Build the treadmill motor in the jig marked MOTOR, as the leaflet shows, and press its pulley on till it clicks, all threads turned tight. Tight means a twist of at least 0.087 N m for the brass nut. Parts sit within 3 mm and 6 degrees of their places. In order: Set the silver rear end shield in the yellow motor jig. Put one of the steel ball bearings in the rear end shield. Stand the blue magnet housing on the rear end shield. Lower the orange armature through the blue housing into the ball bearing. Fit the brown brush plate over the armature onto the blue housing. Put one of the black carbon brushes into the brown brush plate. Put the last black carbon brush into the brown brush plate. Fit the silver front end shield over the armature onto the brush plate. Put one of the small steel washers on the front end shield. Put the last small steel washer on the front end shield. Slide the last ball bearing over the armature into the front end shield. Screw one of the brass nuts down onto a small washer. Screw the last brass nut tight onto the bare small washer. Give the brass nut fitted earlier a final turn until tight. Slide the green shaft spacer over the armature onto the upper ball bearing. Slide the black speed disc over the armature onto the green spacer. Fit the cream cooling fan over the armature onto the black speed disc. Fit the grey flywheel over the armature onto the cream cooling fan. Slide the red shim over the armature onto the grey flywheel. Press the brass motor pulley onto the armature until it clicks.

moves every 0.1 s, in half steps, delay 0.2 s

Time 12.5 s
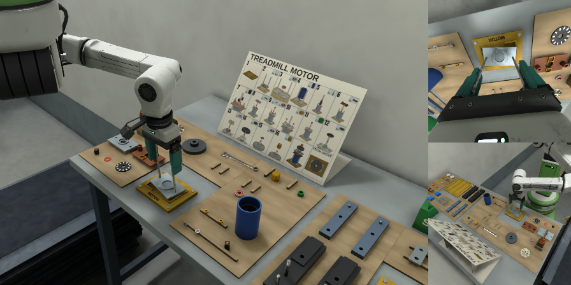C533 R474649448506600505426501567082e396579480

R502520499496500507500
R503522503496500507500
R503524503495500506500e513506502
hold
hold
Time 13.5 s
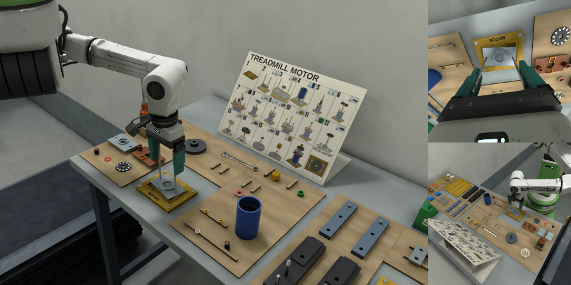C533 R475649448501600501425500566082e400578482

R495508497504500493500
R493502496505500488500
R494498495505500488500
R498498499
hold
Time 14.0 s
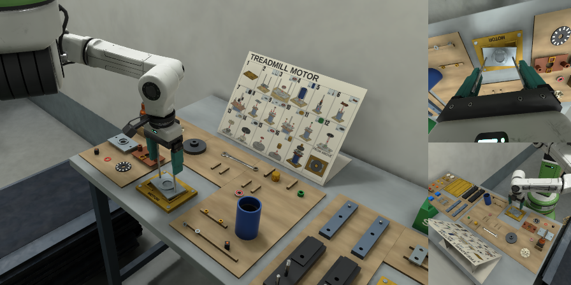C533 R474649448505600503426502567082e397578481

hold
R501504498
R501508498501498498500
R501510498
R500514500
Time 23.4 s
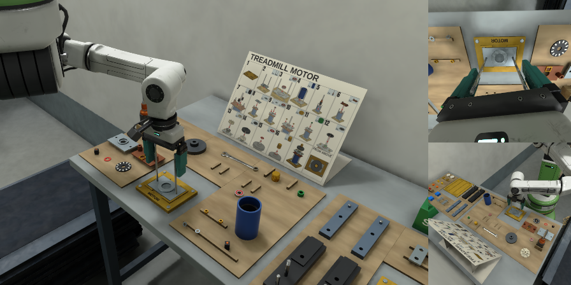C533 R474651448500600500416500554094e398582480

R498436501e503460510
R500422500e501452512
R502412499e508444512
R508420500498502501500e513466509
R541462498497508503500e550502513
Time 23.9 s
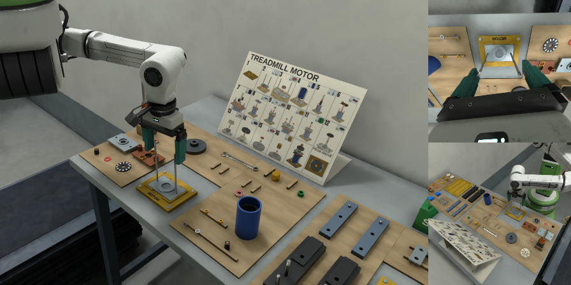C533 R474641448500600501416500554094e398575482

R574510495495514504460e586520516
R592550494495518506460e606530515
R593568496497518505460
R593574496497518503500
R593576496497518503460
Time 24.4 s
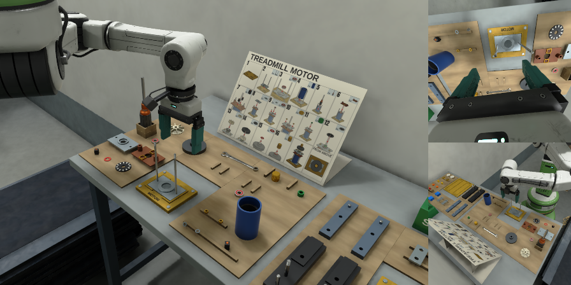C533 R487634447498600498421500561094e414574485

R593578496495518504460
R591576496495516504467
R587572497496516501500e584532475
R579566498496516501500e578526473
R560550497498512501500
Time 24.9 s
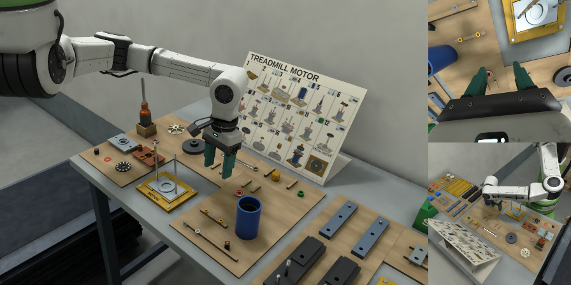C533 R511654446492600494432499573053e440586482

R539532499498508501500
R521516500
hold
hold
hold
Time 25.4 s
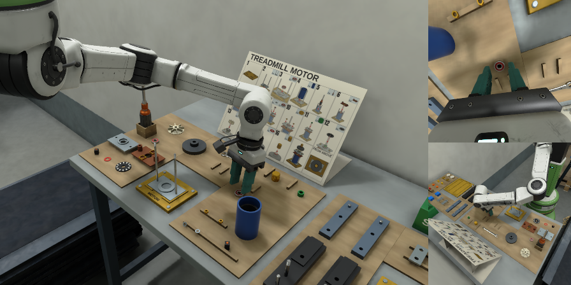C533 R525665446490599492439500579038e454590476

hold
R498512501
R498524499
R498524499
R500516500
R500508500
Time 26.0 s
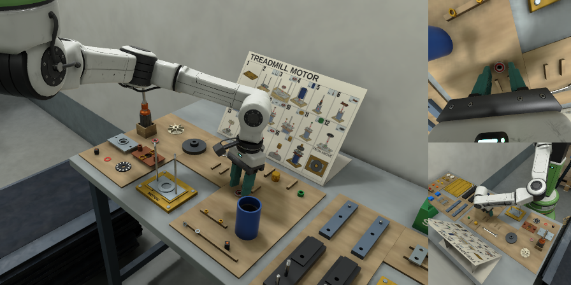C533 R524668446490599492439500579038e454592476

hold
hold
R500500500500500500493
hold
hold
hold
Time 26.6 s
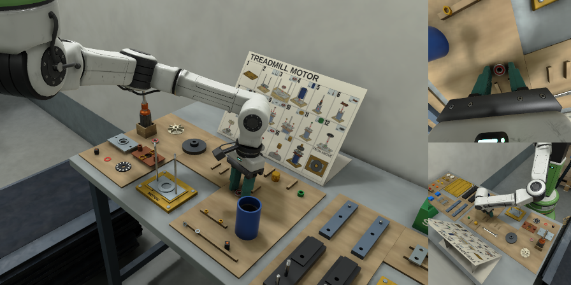C533 R524670446491599492439500579038e454593475

R500498500500500500493
hold
R500498500500500500493
hold
hold
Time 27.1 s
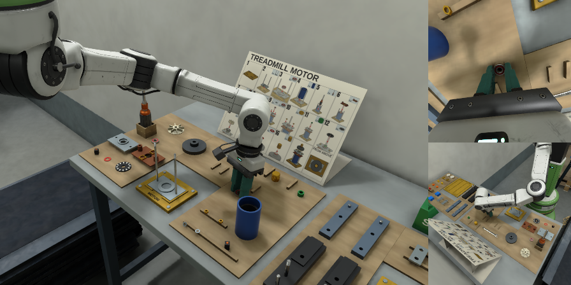C533 R524670446491599492439500579025e454593475

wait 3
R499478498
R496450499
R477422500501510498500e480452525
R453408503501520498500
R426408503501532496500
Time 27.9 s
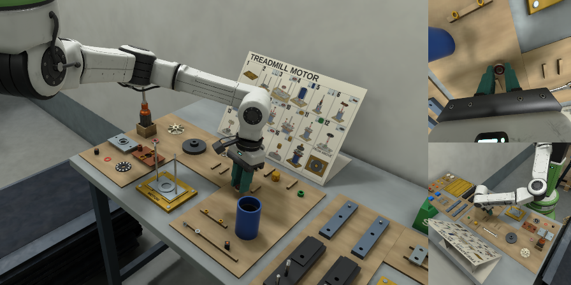C533 R524663445491599493440500580024e453591476

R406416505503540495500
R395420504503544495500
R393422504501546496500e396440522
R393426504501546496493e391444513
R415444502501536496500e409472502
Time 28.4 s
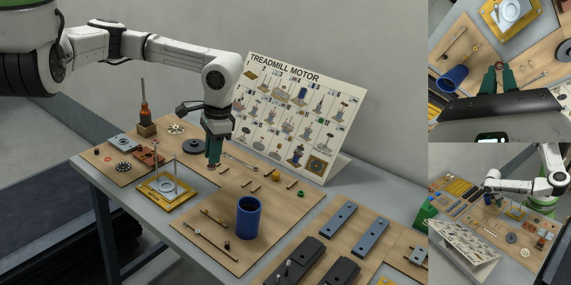C533 R502640446495600497469501595018e434577485

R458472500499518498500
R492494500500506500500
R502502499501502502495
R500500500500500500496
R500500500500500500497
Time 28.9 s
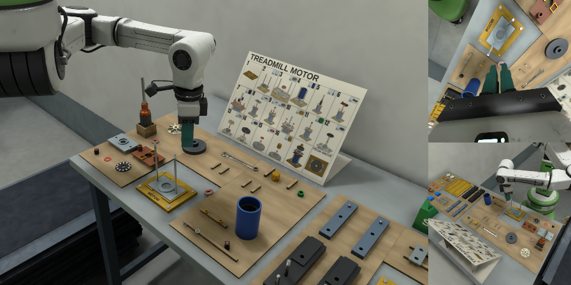C533 R488631447497600499489501599007e417570486

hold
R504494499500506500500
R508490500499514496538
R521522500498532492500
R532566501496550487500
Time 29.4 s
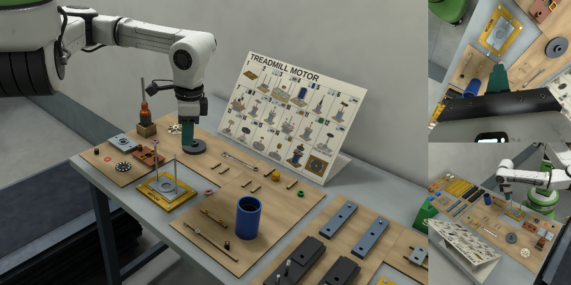C533 R489630447497600499492501600000e417570486

R539596499495562485500e503554491
R541604498497566482500e505554488
R541602498497564482500e507552488
R537594499497560484500
R529574500499548488500
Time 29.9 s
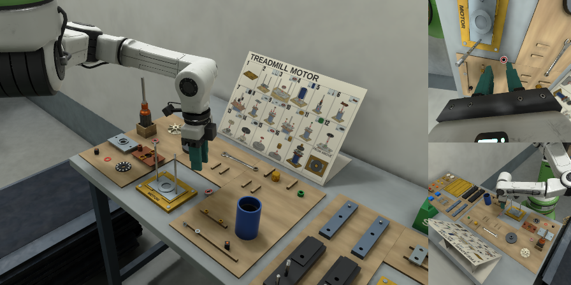C533 R498651447508599494541502591034e418580484

R518552499499532490500
R510526499498516494500
R504508501499506498500
R500500500
hold
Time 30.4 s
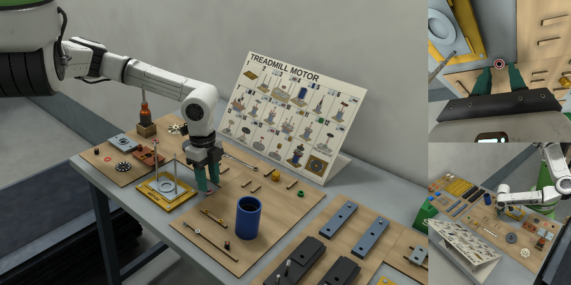C533 R503665447514598489567499574038e420589482

hold
R500512500501500502500
R498526501502500506500
R498526501
R500518500
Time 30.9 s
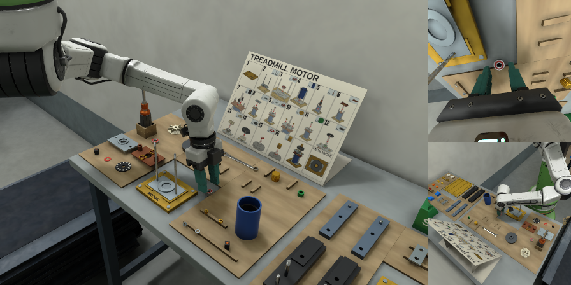C533 R503667447513599489567500574038e420589482

R500510500
hold
hold
R500498500500500500493
hold
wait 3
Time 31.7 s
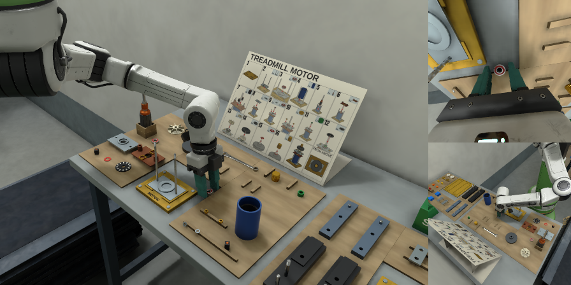C533 R503671447511599489567500574038e422591481

R499500498500500500493
hold
R500500500500500500493
hold
R500500500500500500493
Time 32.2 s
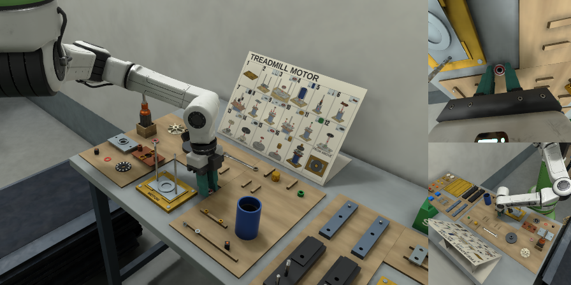C533 R503671447511599489567500574025e422591481

R500500500500500500504
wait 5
R500478500
R500452500
R500420500e498454515
R498396499e497436520
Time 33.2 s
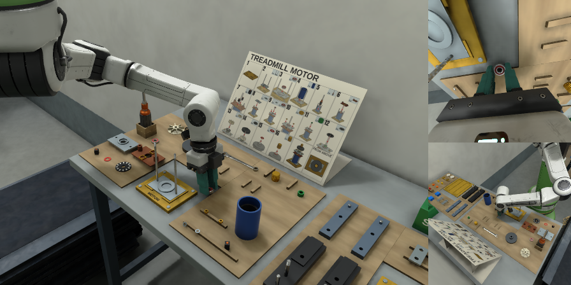C533 R503668447511599489567500574025e422591481

R484382501502510501500
R465384500505522503500
R434402501508540506500e455434509
R404428501512556507500e430464498
R390468501513566509500e414506486
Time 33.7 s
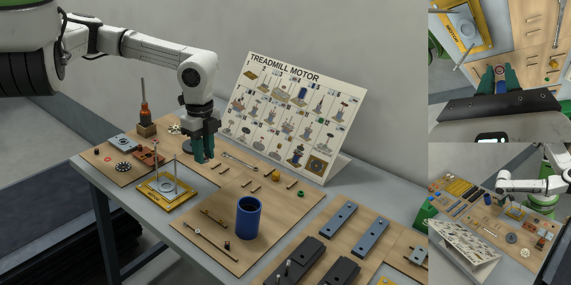C533 R498640447509599491575499566025e419574486

R392510502514566511500e418514483
R424562504510548507500e442528481
R461600501506524505500e470548484
R487610500502510501500e491560484
R496598499e498552486
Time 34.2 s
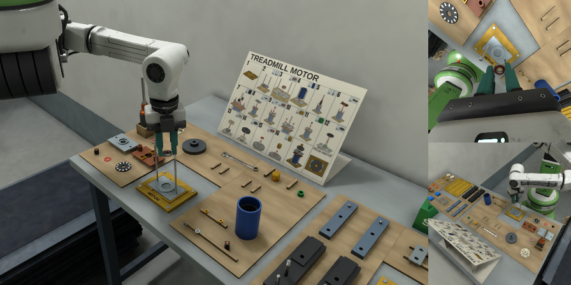C533 R474642448501600499597500523025e400573483

R498574501500500500500
R500552500
R500526500
R499508498
hold
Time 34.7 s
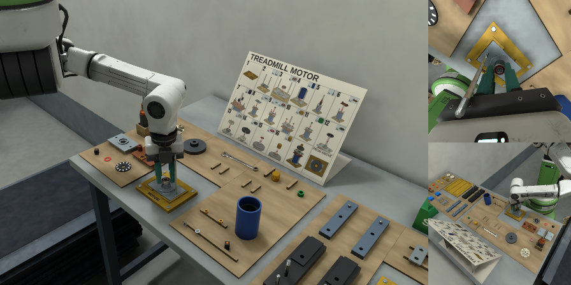C533 R473662448500600500598500520025e399585479

hold
hold
R502508499
R501514498
R501514498
R502508499
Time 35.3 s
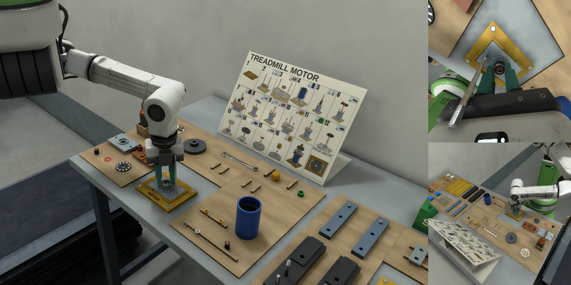C533 R474664447500600500598500520025e399586479

R501504504
R499502504
R499502504
R498502501
R500504500
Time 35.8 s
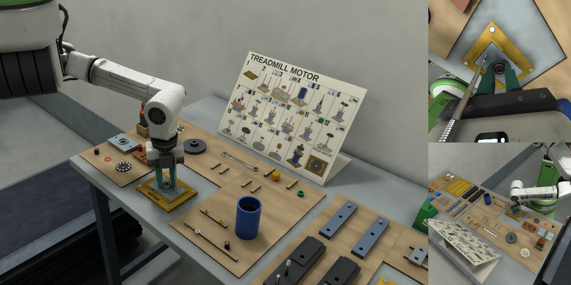C533 R474666448500600500598500520025e400587479

hold
hold
R499500498500500500510
R499500498500500500509
hold
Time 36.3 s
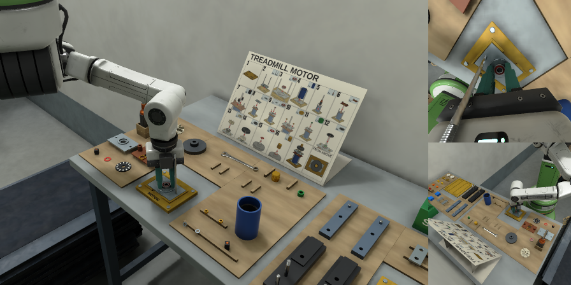C533 R474667448500600500598500520025e400588479

hold
hold
hold
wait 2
R500478500
R500456500
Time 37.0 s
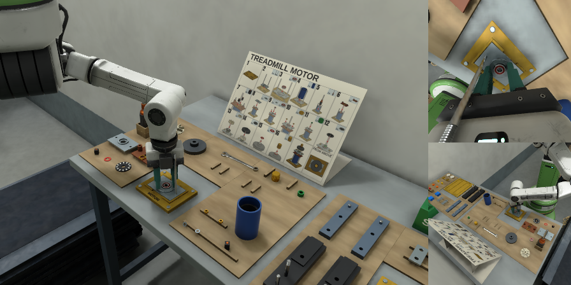C533 R474667448500600500598500520034e400588479

R500432500
R500418500
R500402500
R502390499
R509382495500498500500
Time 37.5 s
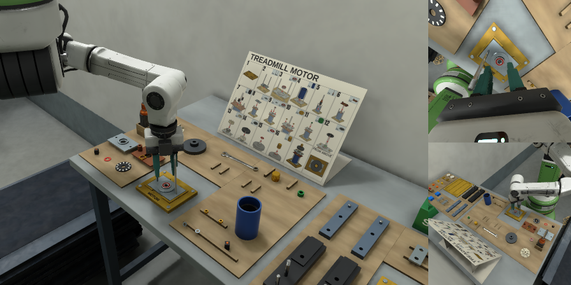C533 R474654448500600500598500520034e399581481

R521386486500496500500e529468514
R547414467500492500500e573496516
R574452447500486500540e621490521
R592494437500482500500e644490516
R598526436500480500500e645510503
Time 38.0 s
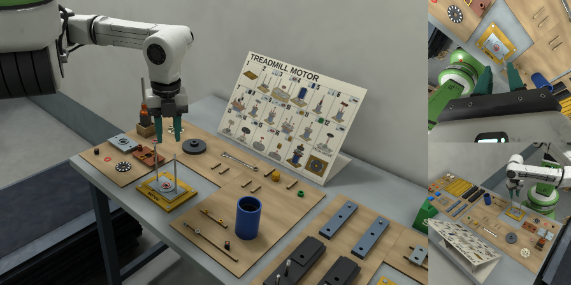C533 R478626445500600500597500523034e406570485

R595542434498482501500
R595548434498482499500
R594548437499482498500
R594548437500482500500
R588546439500482500500e605530454
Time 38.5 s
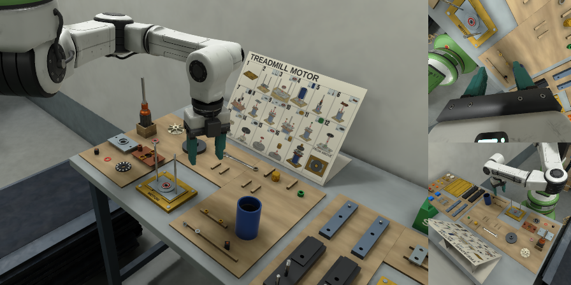C533 R503631428500600500592500539062e443574484

R582542445501484498500e589524455
R563530459501488498500e565516464
R542520473499492498500
R519510486
R507502496
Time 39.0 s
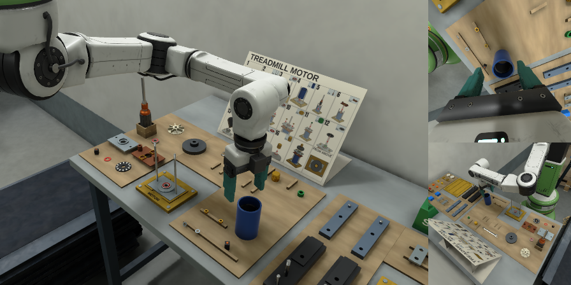C533 R525643413500600500585500553074e468582473

hold
hold
hold
R498514501
R498532499
R498542499
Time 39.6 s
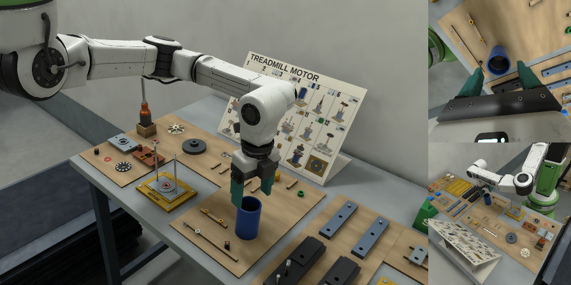C533 R528644411500600500584500554074e471583471

R500542500
R500532500
R499520498
R500510500
hold
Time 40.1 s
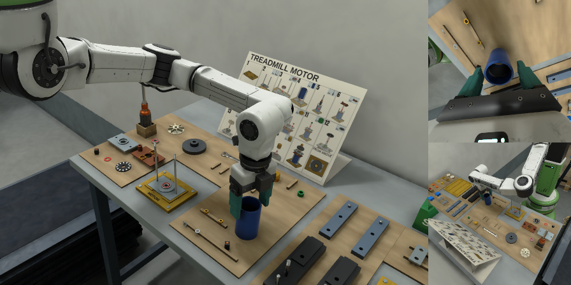C533 R527653411500600500584500554074e469588470

hold
R500498500500500500460
R500498500500500500460
R500498500500500500460
hold
R499500498500500500460
R498500499500500500460
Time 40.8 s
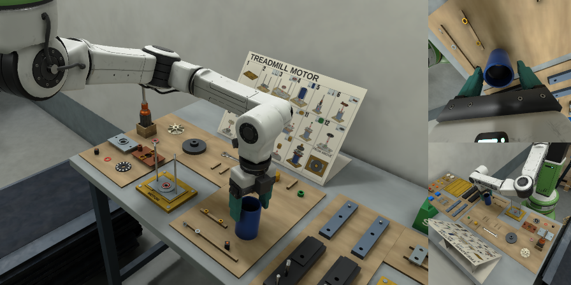C533 R527655411500600500584500554071e469589470

R500500500500500500490
R500500500500500500490
R500500500500500500490
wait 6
R498478501
R494452502
R481420514e488454522
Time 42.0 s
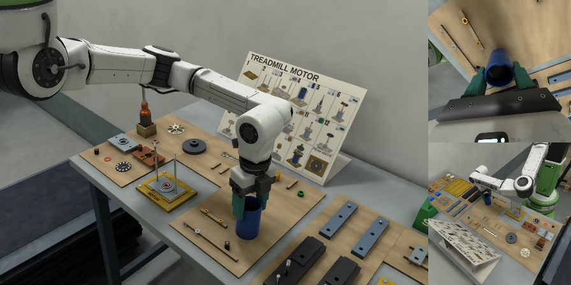C533 R527655411500600500584500554057e469589470

R460404526e468446534
R434408546499500502500e436450546
R417422558e414460546
R409430566497500505500e397462545
R407434565e390462538
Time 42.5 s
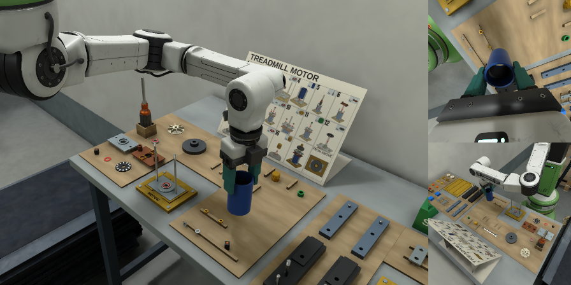C533 R519637417500600499584501554057e462579477

R407434565499498502500e380460533
R407432565499500502500e376462524
R407432565497500505500e375466514
R407438565e377486501
R412464561499500502500e380502489
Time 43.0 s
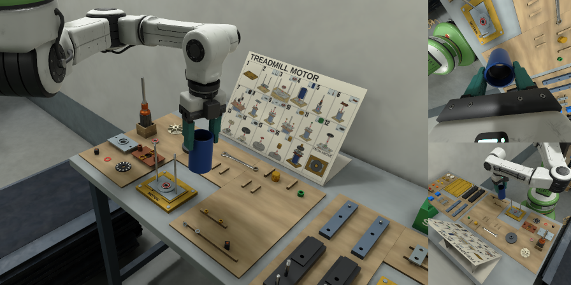C533 R495619434497600498584504554057e433570486

R423500556499500502500e387514483
R452544535e425514485
R481574512e466524489
R498586501e489538491
R502588499e493546490
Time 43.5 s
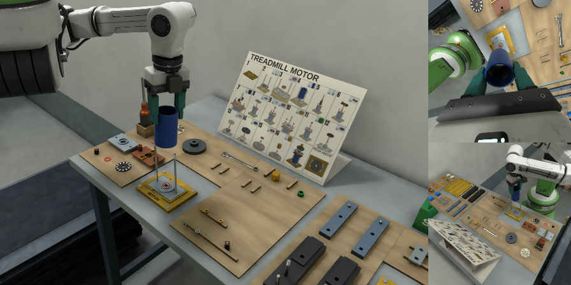C533 R475616448495600496584506554057e404570484

R500588500
R500584500
R500568500
R500548500
R499522498
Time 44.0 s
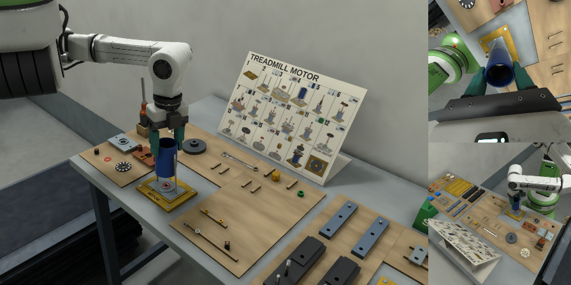C533 R475640449495600496584506554057e401582481

hold
hold
hold
hold
hold
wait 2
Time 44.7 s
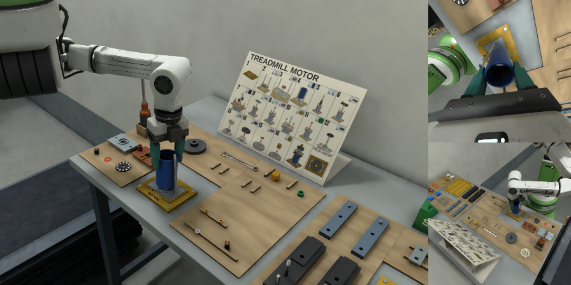C533 R475647448495600496584506554057e401586480

R502504499
R502512499
R502512499
R500504500
R495500497
R493498496
R494496495501500498500
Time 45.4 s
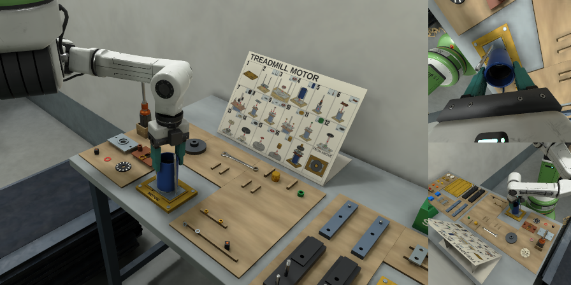C533 R475650449495600496584506554057e401587479

R497496497505500494500
R497500497504500493500
R497502497504500493500
hold
hold
